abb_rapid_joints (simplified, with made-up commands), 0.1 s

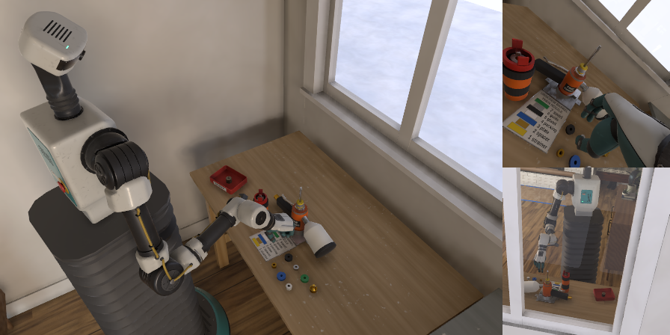R joints -10 16 108 4 -62 20, 397 -326 135, 1 0 -100, 97 -23 1, 34, tips 15 23 124, 24 71 125, 6 72 125, -10 40 66, -22 39 59. Torso joints 454. Base. Camera -222 -911 1213, 49 56 -66, 72 -69 -5
MoveAbsJ [-10.2,16.0,108.0,3.6,-61.6,20.5], v10, fine, tool0;
g_MoveTo 33.8;
Set_thumb [14.7,22.8,124.1];
Set_index [23.6,71.4,125.3];
Set_middle [6.3,71.7,124.9];
Set_ring [-9.9,39.9,66.5];
Set_little [-21.5,38.7,59.5];
Set_torso [454.2];
Set_base [0.0,0.0,0.0];

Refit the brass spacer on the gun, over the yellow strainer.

MoveAbsJ [-14.6,15.6,101.8,2.4,-51.3,21.3], v400, fine, tool0;
g_MoveTo 33.9;
Set_thumb [14.8,22.7,124.1];
Set_middle [6.3,71.6,124.9];
Set_ring [-10.0,39.8,66.5];
Set_little [-21.3,38.8,59.5];
Set_base [0.0,0.1,0.0];
